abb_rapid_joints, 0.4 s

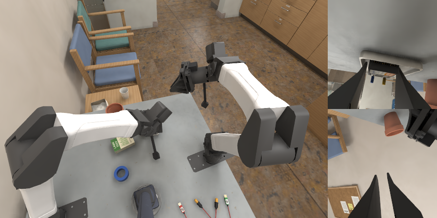R joints -15 -30 130 43 26 -45, 311 -223 192, 49 80 -34, -83 54 8, 17. L joints 71 26 102 23 124 46, 268 -104 19, 65 -20 -73, 28 96 -1, 49. Camera -90 -27 638, 57 -22 -79, -36 -93 0
T_ROB_R: MoveAbsJ [-15.3,-29.9,129.9,42.7,25.6,-44.8], vmax, fine, tool0;
T_ROB_R: g_MoveTo 16.6;
T_ROB_L: MoveAbsJ [71.3,25.8,102.4,23.3,123.6,46.2], vmax, fine, tool0;
T_ROB_L: g_MoveTo 49.1;

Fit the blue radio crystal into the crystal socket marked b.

T_ROB_L: MoveAbsJ [77.5,18.0,100.3,37.1,126.0,52.9], vmax, fine, tool0;
